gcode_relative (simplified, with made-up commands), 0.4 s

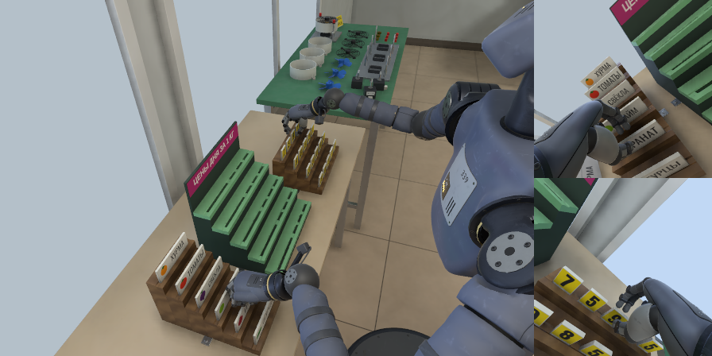R 540 -581 958, 23 -15 -96, 97 -10 24, 19, tips 15 30 125, 24 64 125, 6 64 125, -10 40 66, -22 39 60. L 535 114 910, 23 -3 -97, -96 13 -24, 19, tips 15 -30 124, 24 -64 125, 6 -64 125, -10 -40 66, -21 -39 60. Base. Camera 333 587 1729, 20 -74 -64, -97 -23 -4

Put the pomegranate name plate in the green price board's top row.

T1 G91 G1 X-0.3 Y0.7 Z-6.0 A0.0 B0.0 C0.0 S19.1
T2 G91 G1 X-0.2 Y0.0 Z-15.9
